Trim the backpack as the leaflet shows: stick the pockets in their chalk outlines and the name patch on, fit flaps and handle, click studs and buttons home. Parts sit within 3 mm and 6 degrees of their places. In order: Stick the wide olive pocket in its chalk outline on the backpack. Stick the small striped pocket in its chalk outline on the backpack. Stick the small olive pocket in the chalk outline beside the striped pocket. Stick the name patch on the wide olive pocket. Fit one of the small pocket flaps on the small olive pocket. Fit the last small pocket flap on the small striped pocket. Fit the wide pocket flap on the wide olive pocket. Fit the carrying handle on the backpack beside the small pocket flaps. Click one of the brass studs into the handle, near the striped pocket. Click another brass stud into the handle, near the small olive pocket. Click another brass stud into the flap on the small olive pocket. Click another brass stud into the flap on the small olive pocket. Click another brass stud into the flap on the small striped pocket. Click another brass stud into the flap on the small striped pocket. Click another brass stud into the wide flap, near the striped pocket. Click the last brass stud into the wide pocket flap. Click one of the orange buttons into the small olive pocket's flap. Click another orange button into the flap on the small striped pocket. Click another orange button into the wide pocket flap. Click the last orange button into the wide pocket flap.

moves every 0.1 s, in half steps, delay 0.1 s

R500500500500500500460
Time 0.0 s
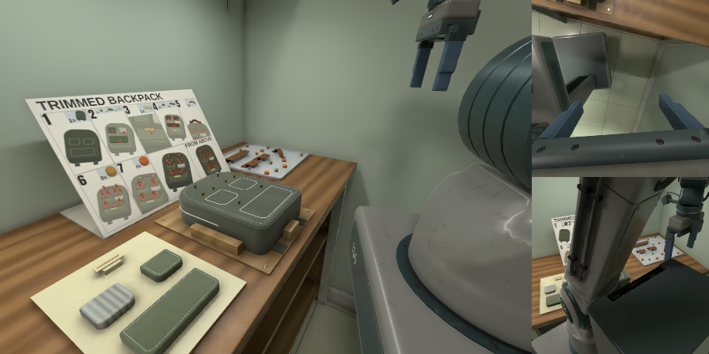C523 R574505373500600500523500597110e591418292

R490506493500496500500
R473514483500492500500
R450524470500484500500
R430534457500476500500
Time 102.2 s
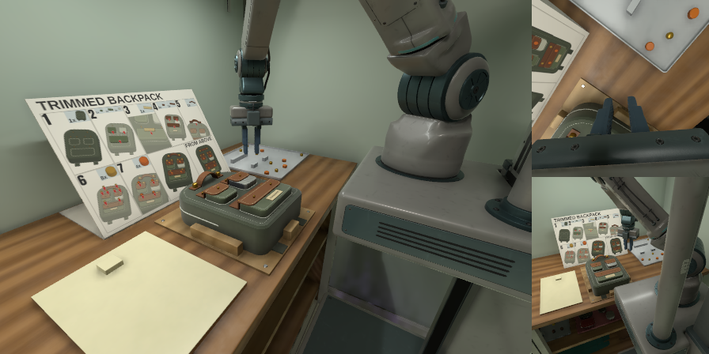C523 R491556423500600500596500529021e509440361

R562542586500456500500
R559544581500458500500
R552544575502462501500
R538542553502474501500
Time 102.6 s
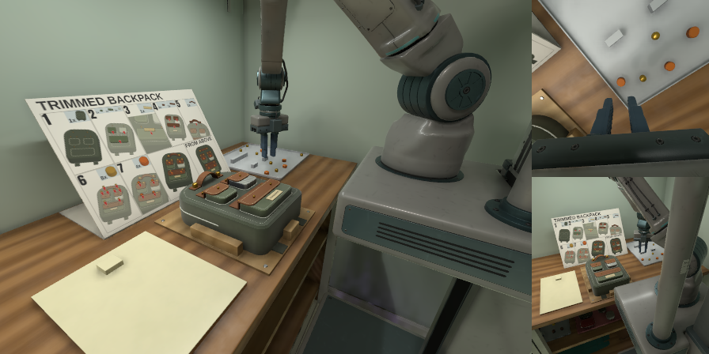C523 R504565440500600499582500557021e507443382

R522534530
R509520511
R501506502500500500500
hold
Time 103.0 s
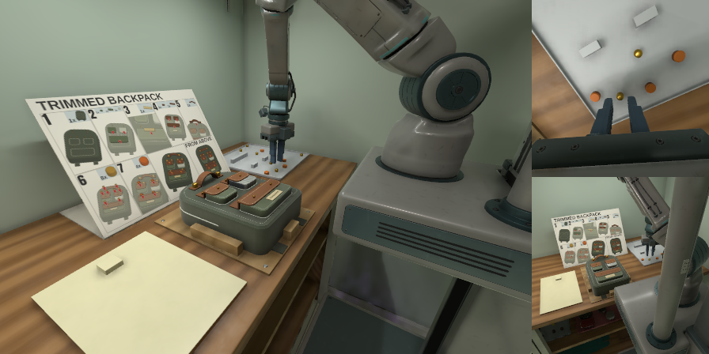C523 R508571446500600500577500564021e506445389

hold
R500512500
R500524500e488518507
R500530500
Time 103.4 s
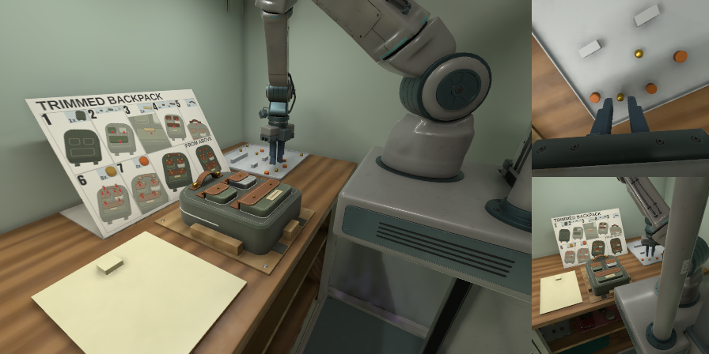C523 R508573446500600500577500564021e505447390

R500528500
R500522500
R500516500
hold
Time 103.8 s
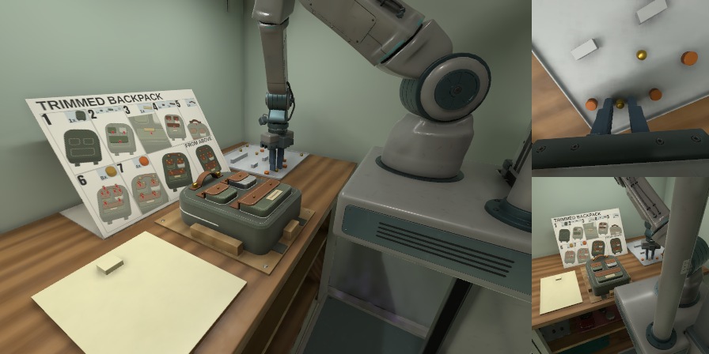C523 R508578446500600500577500564021e503450392

hold
hold
R500500500500500500479
hold
hold
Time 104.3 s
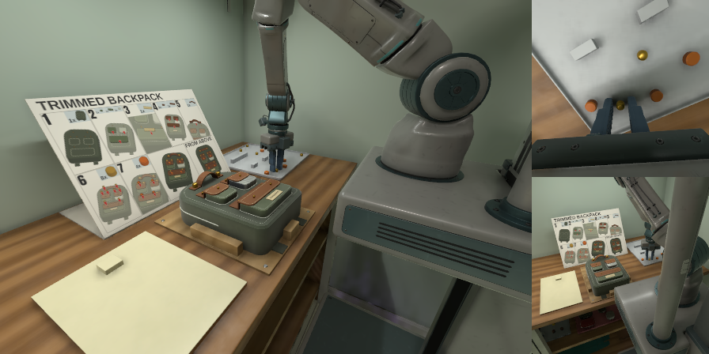C523 R508578446500600500577500564011e503450392

hold
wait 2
R500482500
R499464496
R489446480500496500500
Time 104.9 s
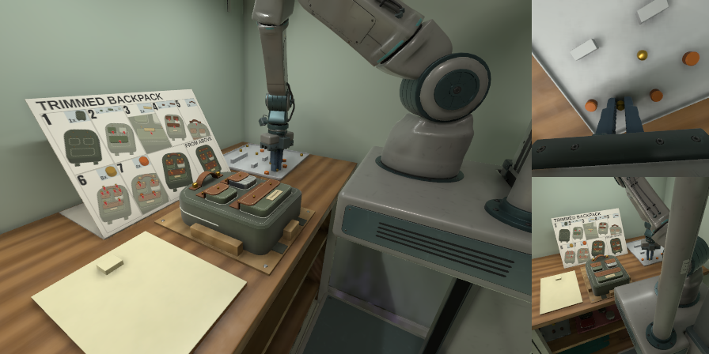C523 R507576446500600500577500564012e505447390

R477440459500494500500
R463440436501492498500e519462416
R454448419501488498500e520466406
R448452409500486500500e528468408
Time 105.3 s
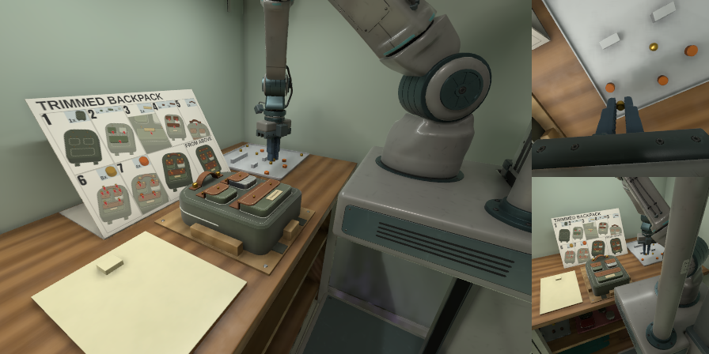C523 R502564436500600500574500567012e509439374

R448456409500488500500e533472414
R449460407498488499500e533478418
R447464406500488500500e534482425
R446472404500488500500e530488430
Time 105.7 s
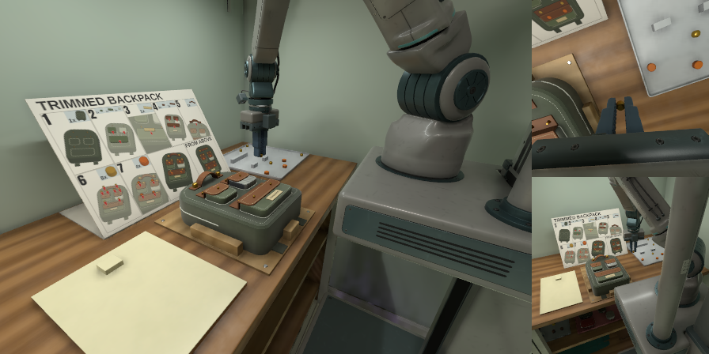C523 R491555417500600500567500574012e517434357

R444482401500486500500e524496434
R444492401498486499500e517506438
R444498401498488499500e513510443
R442500401499488502500e510514447
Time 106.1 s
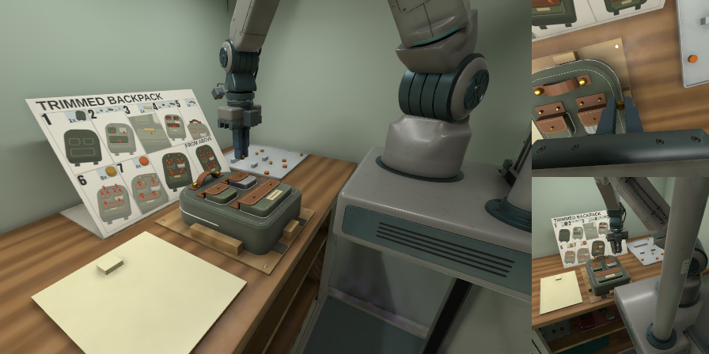C523 R479551396501600500560499580012e521435343

R442500401499488502500e509516449
R446504404500488500500e504520451
R452506412500488500500e500522458
R464512434e497520470
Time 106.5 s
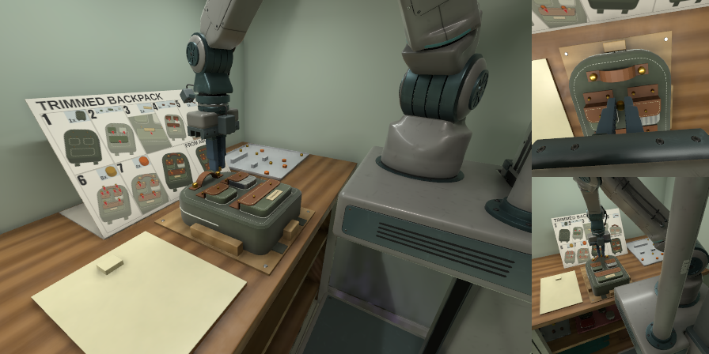C523 R467552376501600501553499585012e522439333

R477516459498496501500e493518481
R489512482e496510493
Re498502499
hold
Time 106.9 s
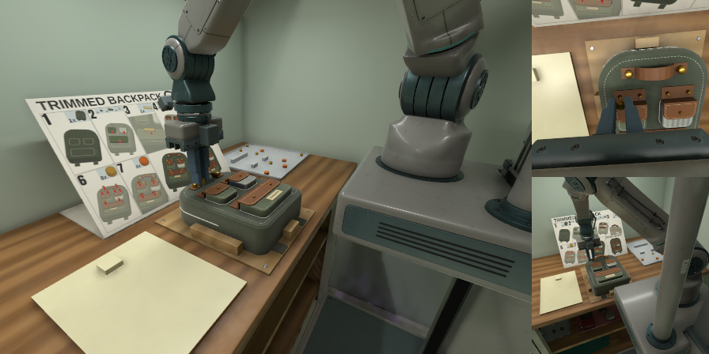C523 R463554368500600500550500587012e521441330

hold
R499512502
R501522502
R501524502
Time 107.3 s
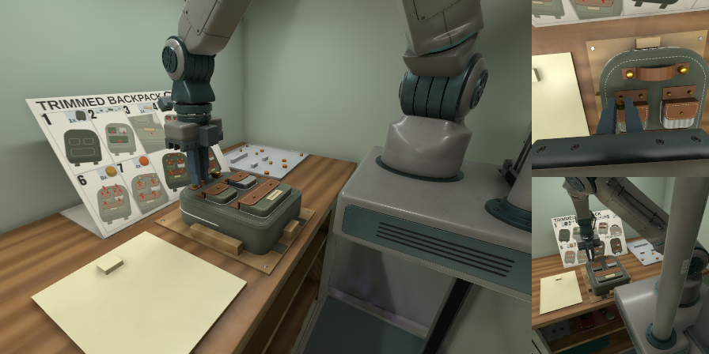C523 R463556368500600500550500587012e520442330

R502522501
R500518500
R500514500
hold
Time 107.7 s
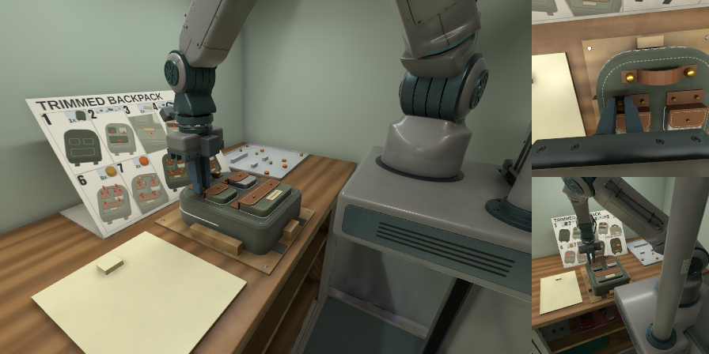C523 R463560368500600500550500587012e518444331

hold
R500500500
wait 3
R500500500500500500510
R500500500500500500507
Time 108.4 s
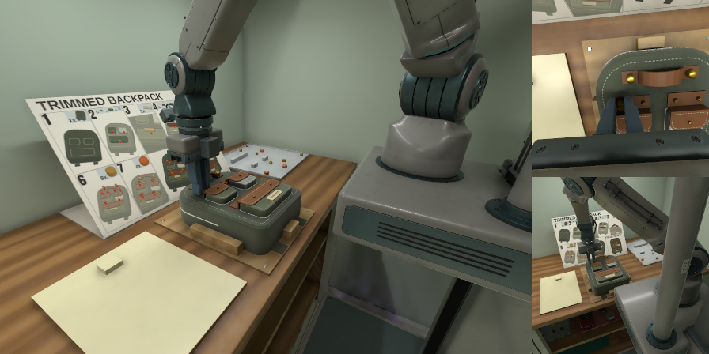C523 R463560368500600500550500587012e518444330

hold
hold
R500496500
R502486501
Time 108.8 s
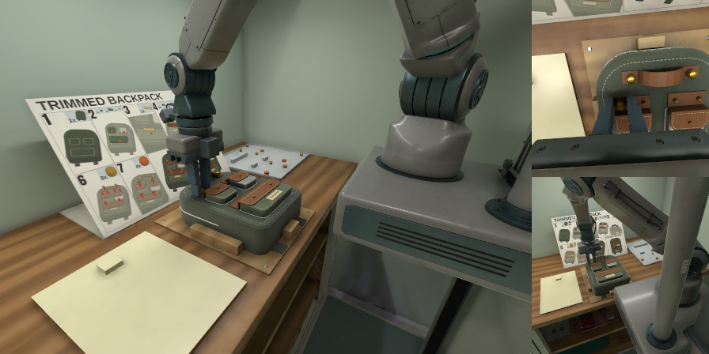C523 R463560368500600500550500587019e518444330

R502482501
R499488502
hold
R500500500
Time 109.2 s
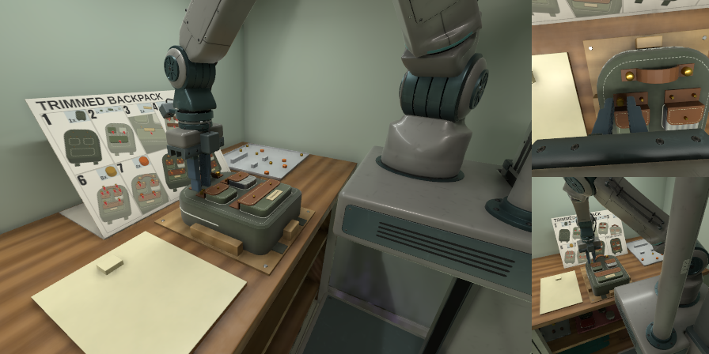C523 R463558368500600500550500587019e519442331

R502500501502500501482
hold
R500500500500500500500
hold
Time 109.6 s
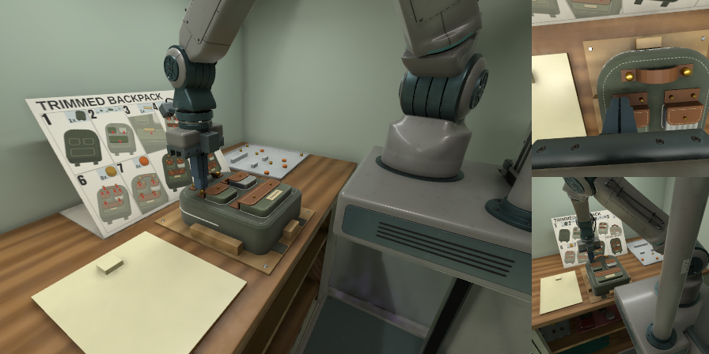C523 R463558368500600501550500587000e519442330

hold
R500504500
R500510500
R500514500
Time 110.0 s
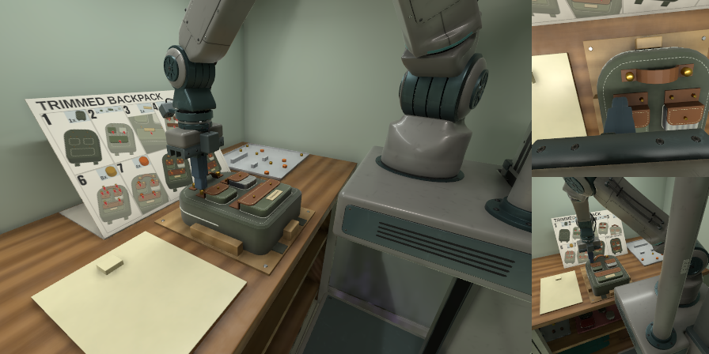C523 R463558368500600500550500587000e519443331

R500516500
R500518500
hold
hold
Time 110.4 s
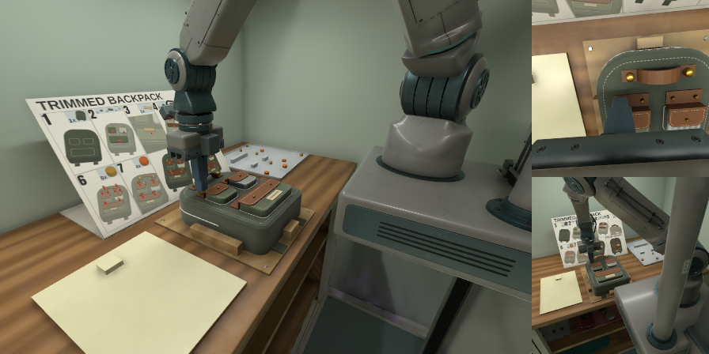C523 R463559368500600500550500587000e518443331

R500494500
R501474504
R511456526
R522452551e516470522
R532470581e504474535
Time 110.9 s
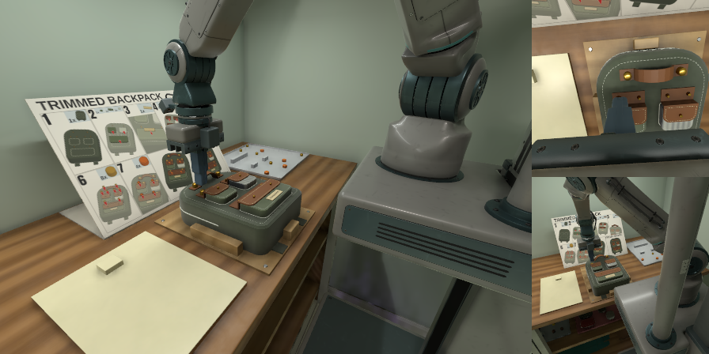C523 R464553371500600500550500587000e522438333

R539490598e491480550
R544502608e486486560
R544504608500500500521e483490562
R544504608
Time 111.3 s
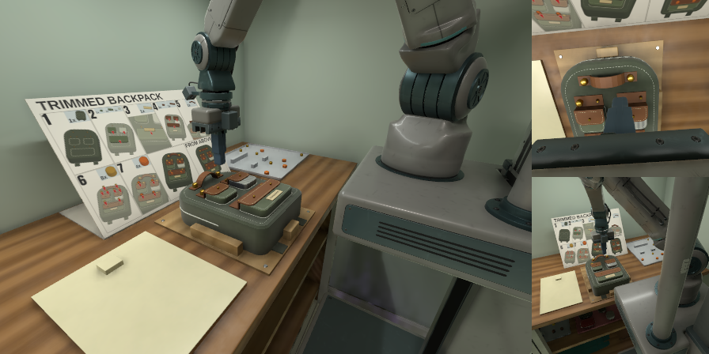C523 R473551392500600500550500587000e519435345

R543506607
R543510607
R545514606e475508568
R545520606e473514569
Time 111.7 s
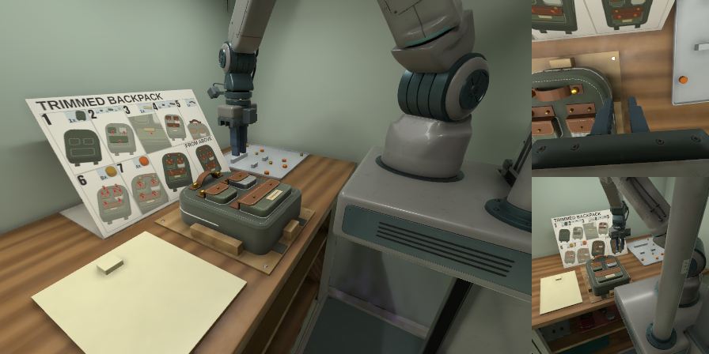C523 R482552414500600500550500587021e515434360

R544526603e471520575
R542530603
R542532603
R542532603
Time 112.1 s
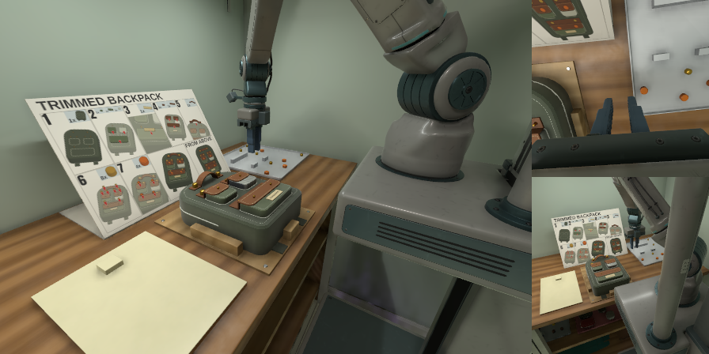C523 R491558436500600500550500587021e509439377

R542534603e482536585
R541536598
R538536589
R526534565
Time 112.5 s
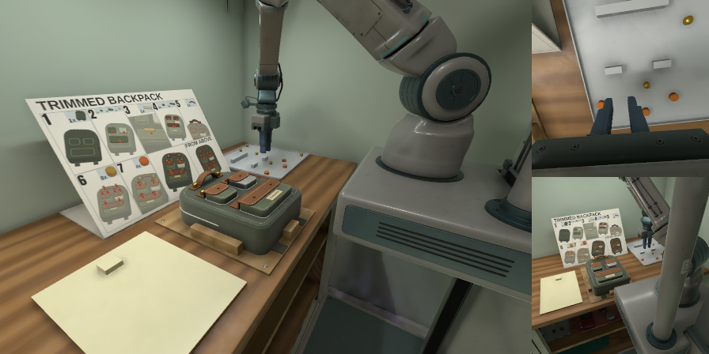C523 R500565457500600500550500587021e507447396

R516532538
R504520514
R501506504
hold
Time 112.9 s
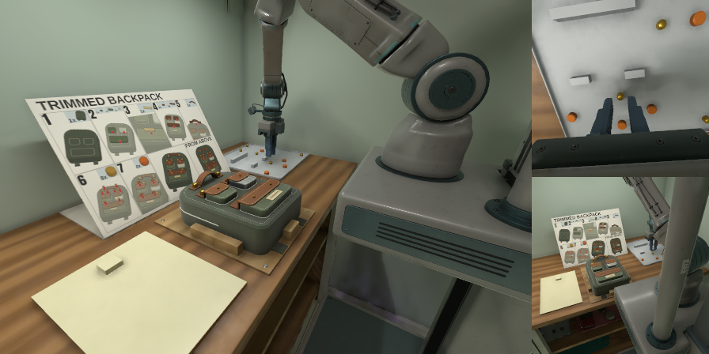C523 R503571464500600500550500587021e506450401

hold
R501512498
R501524498
R501530498
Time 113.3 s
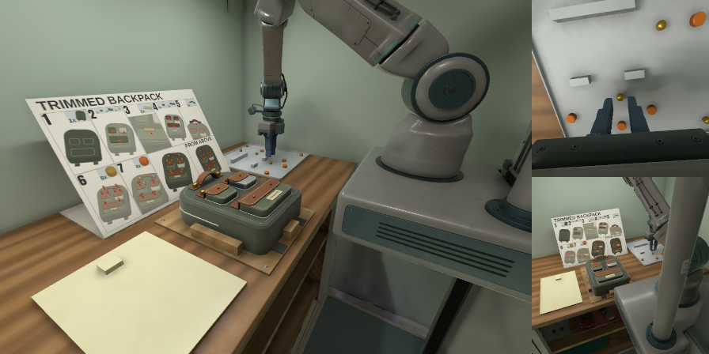C523 R503572464500600500550500587021e506451402

R500528500
R500522500e490518505
R500516500
hold
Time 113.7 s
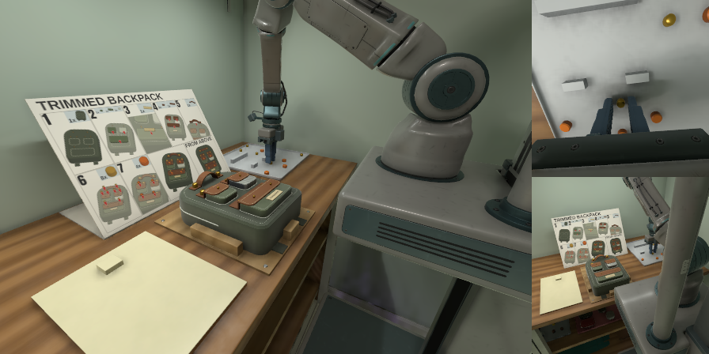C523 R503578464500600500550500587021e504455404

hold
hold
R500500500500500500479
hold
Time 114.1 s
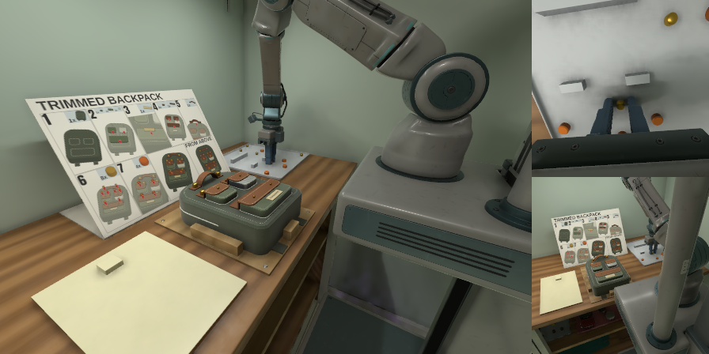C523 R503578464500600500550500587019e504455404

hold
hold
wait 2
R500482500
R499464498
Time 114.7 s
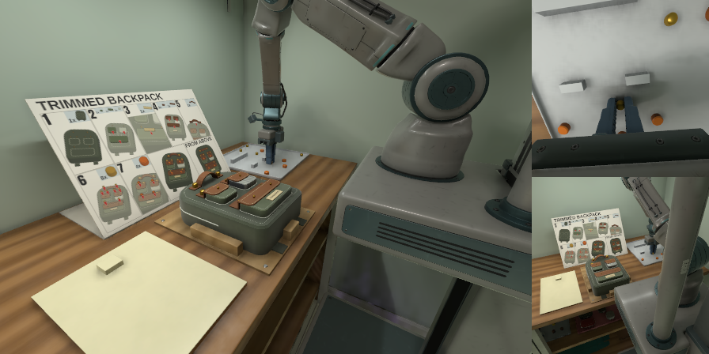C523 R503577464500600500550500587012e504454403

R492450479
R485446460
R474450435
R467458417e506462418
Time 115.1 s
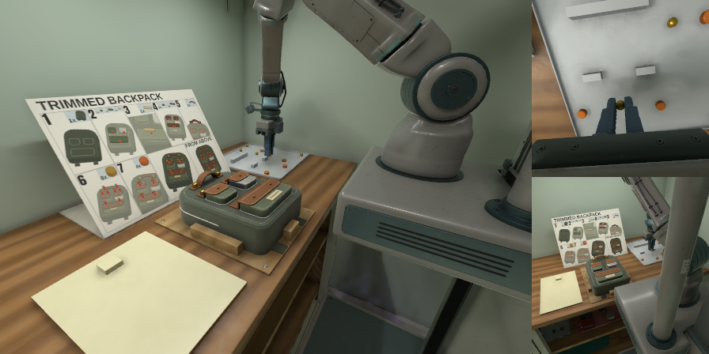C523 R500566456500600500550500586012e507446394

R464464405e506468412
R462464405
R462466405
R462466405
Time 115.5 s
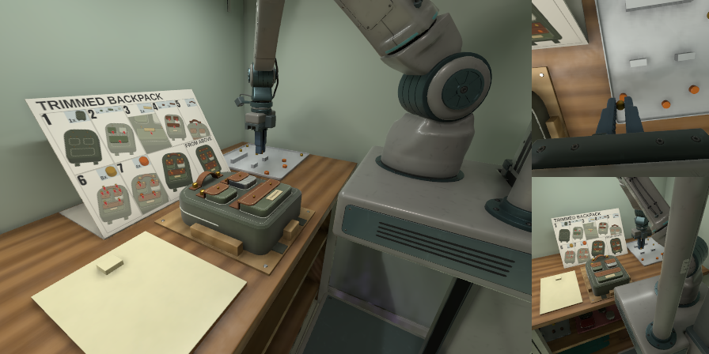C523 R492559436500600501550500587012e510438375

R462470405e523478419
R462472405
R461476402
R461480402
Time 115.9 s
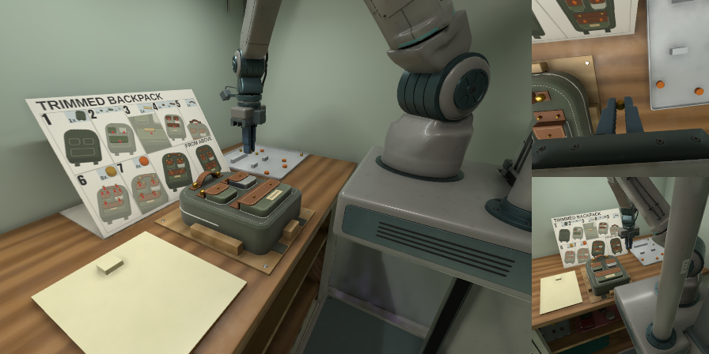C523 R484553416500600500550500586012e515434359

R461488402e520498433
R461494402e516506434
R460500400
R461502400
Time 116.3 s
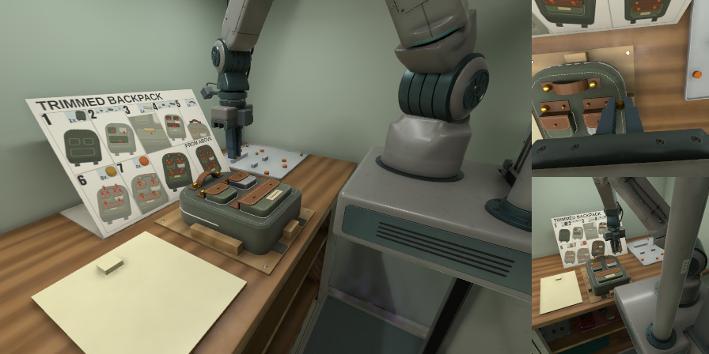C523 R475551395500600501550500586012e519434345

R462504405
R466506414e509516450
R476512436
R484514462
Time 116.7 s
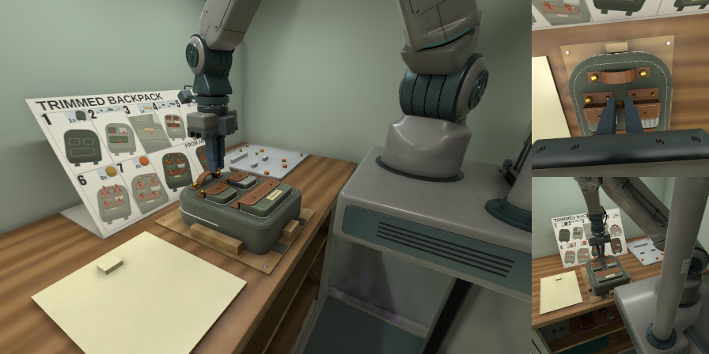C523 R468553377500600501550499587012e521438335

R493510483
hold
hold
hold
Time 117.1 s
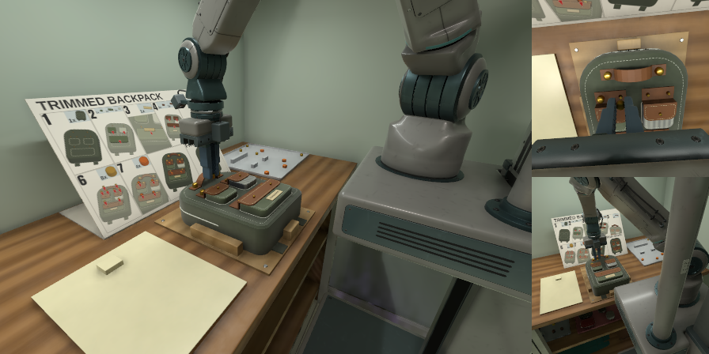C523 R467554375500600500550500587012e521438334

R501512502
R502522501
R502526501
R500522500
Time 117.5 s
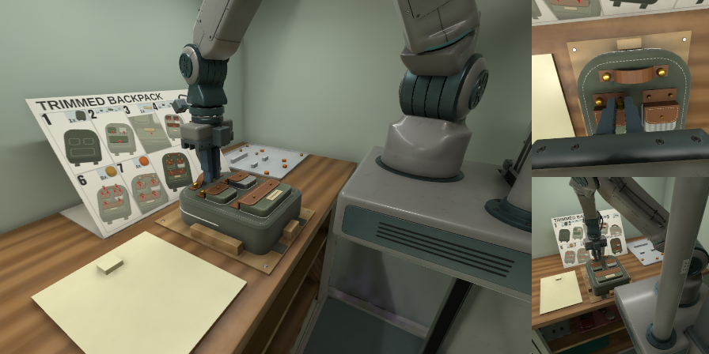C523 R467558375500600500550500586012e519440335

R500518500
R500514500
hold
hold
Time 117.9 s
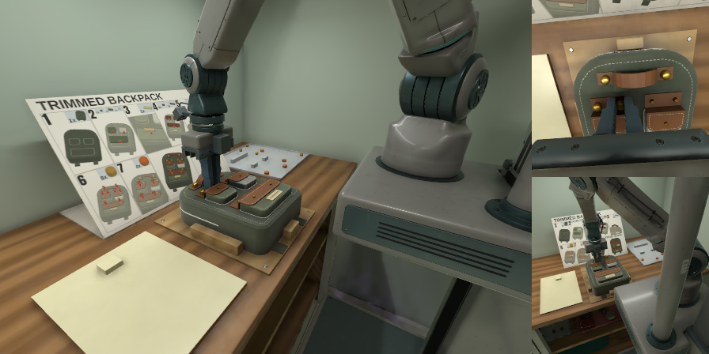C523 R467560375500600500550500587012e517441335

hold
R500502500500500500510
R500502500500500500507
hold
hold
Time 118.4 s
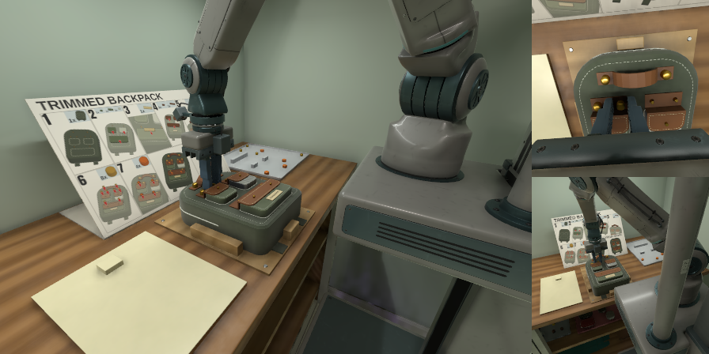C523 R467561375500600500550500587019e517441335

R499498502
R499488502
R500478500
hold
R502494501
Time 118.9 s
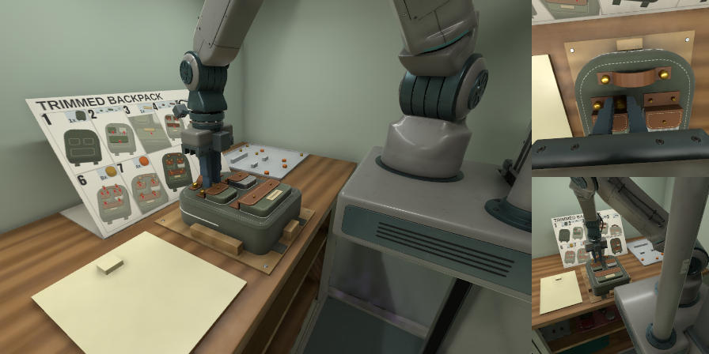C523 R467558375500600500550500587019e519440335

hold
R500500500500500500482
hold
R500500500
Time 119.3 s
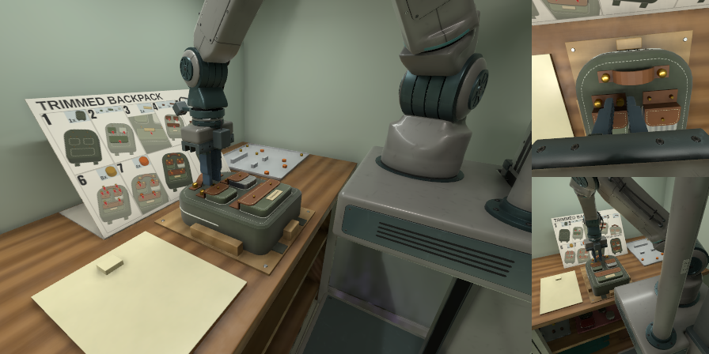C523 R467558375500600500550500586004e519440335

hold
R500502500
R500508500
R500514500
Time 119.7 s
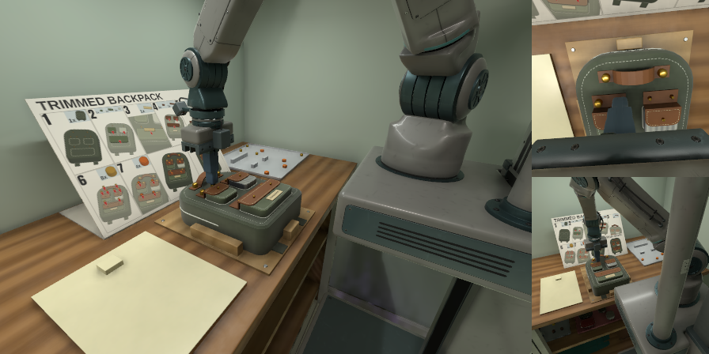C523 R467558375500600500550500587000e519440335

R500516500
R500518500
Re492512493
hold
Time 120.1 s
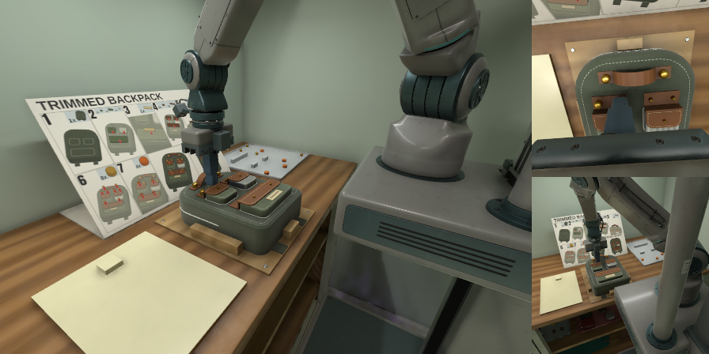C523 R467559375499600500550500587000e518441335

hold
R502494501
R503474505
R506456527
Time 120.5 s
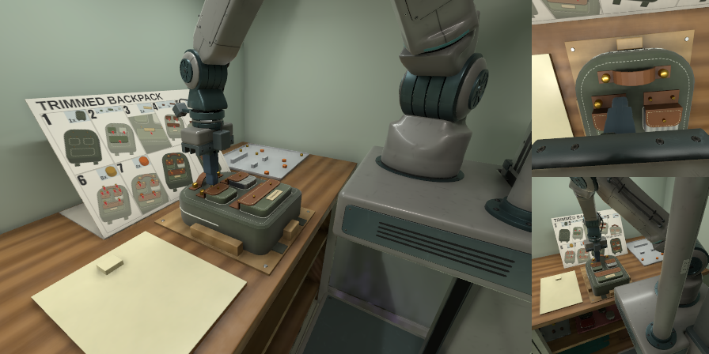C523 R467557376500600500550500587000e520439335

R513454554
R518472585e495484543
R522492605e480494552
R526502615e471500562
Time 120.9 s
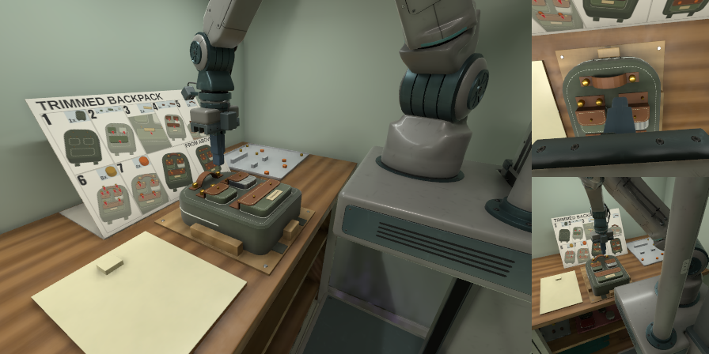C523 R471551391500600500550500587000e519436343

R526504615500500500521e471502567
R526506613e471506568
R526508613e470510570
R526512614e469516574
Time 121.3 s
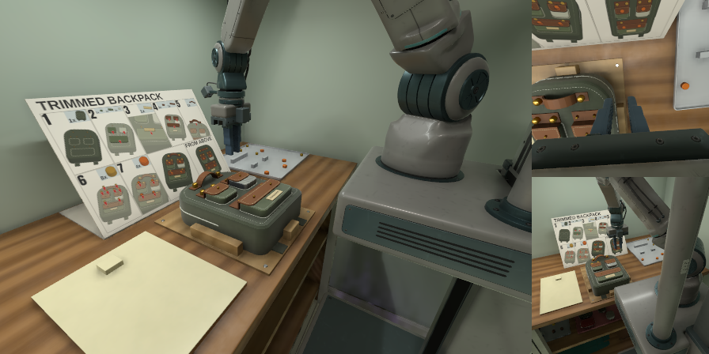C523 R477552415500600500550500587021e513437358

R526516615
R526520613
R527522611
R525524610e474536580
